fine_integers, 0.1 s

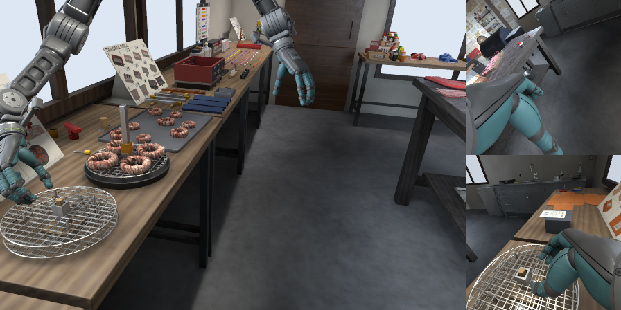R 465 -643 956, 46 40 -79, 65 -76 -1, 45, tips 15 17 124, 23 77 126, 7 77 126, -10 40 66. L 562 45 1103, 0 0 -100, -100 0 0, 96, tips 15 12 123, 21 -106 124, 4 -106 125, -13 -107 122. Base. Camera 1245 -740 1368, -70 58 -42, 63 78 5
46466,-64303,95617,-26012,-9622,-8844,4484,1506,1695,12441,2336,7673,12550,655,7686,12563,-991,4041,6587,56176,4461,110256,-22218,22203,8,9600,1505,1197,12309,2111,-10565,12424,396,-10618,12530,-1255,-10690,12154,0,0,0

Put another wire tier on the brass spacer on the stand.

46528,-64301,95086,-26103,-9619,-8810,4507,1514,1673,12435,2332,7668,12552,656,7688,12566,-989,4041,6597,56155,4442,110261,-22224,22206,16,9600,1504,1197,12309,2111,-10564,12424,396,-10617,12530,-1256,-10690,12154,-3,6,1
